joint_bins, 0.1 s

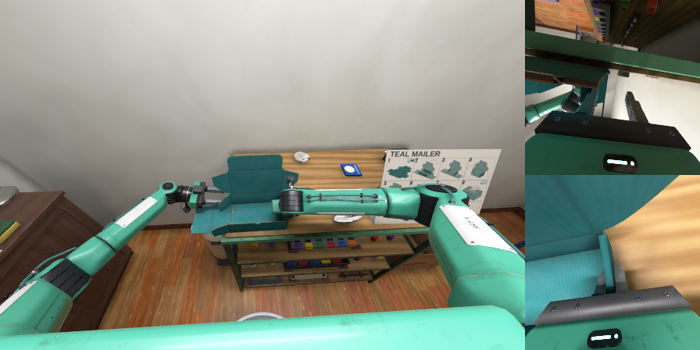R joints 65 36 -95 113 34 -78 85, 555 -111 34, 48 0 -88, 1 -100 1, 9. L joints 35 39 -48 76 131 -62 86, 614 152 58, 4 -97 -22, 100 3 1, 50. Torso joints 718. Base. Camera 136 -2 661, 71 -4 -71, -5 -100 0

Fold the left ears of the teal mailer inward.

128 128 128 128 128 128 128 18 127 126 127 133 125 133 131 117 128 128 128 128
